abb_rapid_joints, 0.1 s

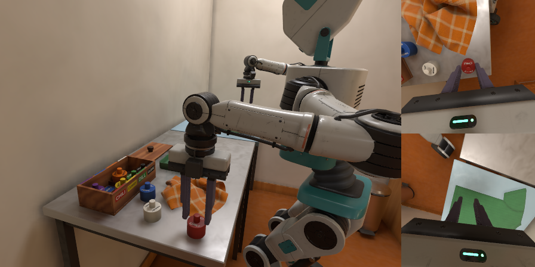R joints 102 45 -88 96 -80 99 -71, 476 -226 158, 0 0 -100, 84 54 0, 35. L joints 97 134 -93 120 -93 94 -81, 135 569 51, 0 0 -100, -92 -40 0, 43. Torso joints 290. Base. Camera -146 898 396, 62 -72 -31, -75 -66 4
T_ROB_R: MoveAbsJ [102.3,44.8,-88.5,95.7,-80.2,99.5,-71.0], vmax, fine, tool0;
T_ROB_R: g_MoveTo 35.3;
T_ROB_L: MoveAbsJ [97.4,134.4,-93.2,120.2,-93.4,94.4,-80.9], vmax, fine, tool0;
T_ROB_L: g_MoveTo 43.4;
Set_torso [290.2];
Set_base [0.0,0.0,0.0];

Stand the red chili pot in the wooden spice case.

T_ROB_L: MoveAbsJ [97.4,134.4,-93.2,120.2,-93.4,94.4,-80.6], vmax, fine, tool0;
T_ROB_L: g_MoveTo 3.4;
